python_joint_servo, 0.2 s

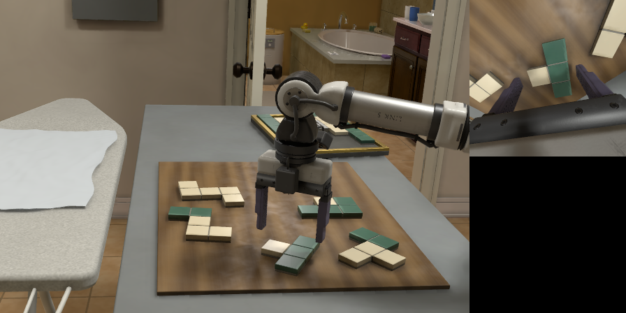R joints -58 97 85 88 82 96 98, 784 134 55, -1 -1 -100, -78 62 0, 92. Torso joints 571. Base. Camera 1121 1035 495, -24 -92 -32, -97 24 4
arm.servo_j([-1.016, 1.696, 1.479, 1.527, 1.438, 1.670, 1.719])
arm.gripper.move(0.092)
torso.move(0.571)
base.move(0.000, 0.000, 0.000)

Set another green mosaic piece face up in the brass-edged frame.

arm.servo_j([-1.019, 1.690, 1.488, 1.515, 1.456, 1.656, 1.746])
